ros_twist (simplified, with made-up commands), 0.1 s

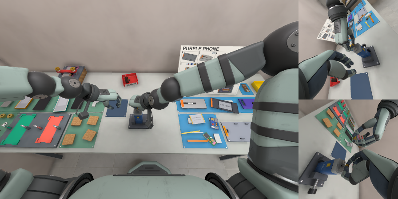R 402 54 150, 21 -5 -98, 39 92 4, 0, tips 15 31 90, 16 48 92, 5 38 54, -8 36 48. L 395 160 181, 1 0 -100, -49 87 -1, 12, tips 13 -27 105, 20 -52 105, 6 -52 106, -8 -34 55. Base. Head 0 55. Camera 126 1 622, 57 0 -82, 0 -100 0

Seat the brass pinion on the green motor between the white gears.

right_twist: {linear: {x: -0.002, y: 0.003, z: -0.006}, angular: {x: 0.00, y: 0.00, z: 0.00}}
right_gripper: {position: 0.000}
right_thumb: {thumb_x: 0.000, thumb_y: 0.000, thumb_z: 0.000}
right_index: {index_x: 0.000, index_y: 0.000, index_z: 0.000}
right_middle: {middle_x: 0.000, middle_y: 0.000, middle_z: 0.000}
right_ring: {ring_x: 0.000, ring_y: 0.000, ring_z: 0.000}
left_twist: {linear: {x: 0.000, y: 0.000, z: 0.000}, angular: {x: 0.00, y: 0.00, z: 0.00}}
left_gripper: {position: 0.012}
left_thumb: {thumb_x: 0.000, thumb_y: 0.000, thumb_z: 0.000}
left_index: {index_x: 0.000, index_y: 0.000, index_z: 0.000}
left_middle: {middle_x: 0.000, middle_y: 0.000, middle_z: 0.000}
left_ring: {ring_x: 0.000, ring_y: 0.000, ring_z: 0.000}
cmd_vel: {linear: {x: 0.000, y: 0.000}, angular: {z: 0.00}}
head: {pan: 0.00, tilt: 0.00}
